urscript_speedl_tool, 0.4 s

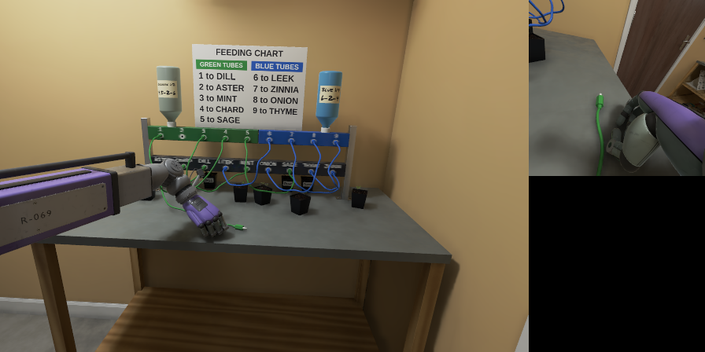R -127 405 760, 25 93 28, 75 0 -67, 0, tips 18 37 104, 19 59 104, 6 37 87, -9 31 79, -18 32 70. Base. Camera 402, 1 28 96, 100 -3 0

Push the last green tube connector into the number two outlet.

speedl(in_tool([0.070, 0.025, 0.030, 0.27, 0.00, -0.59]), a=5)
rq_move(255)
set_thumb([0.000, 0.000, 0.000])
set_index([0.000, 0.000, 0.000])
set_middle([0.000, 0.000, 0.000])
set_ring([0.000, 0.000, 0.000])
set_little([0.000, 0.000, 0.000])
set_base([0.000, 0.000, 0.000])
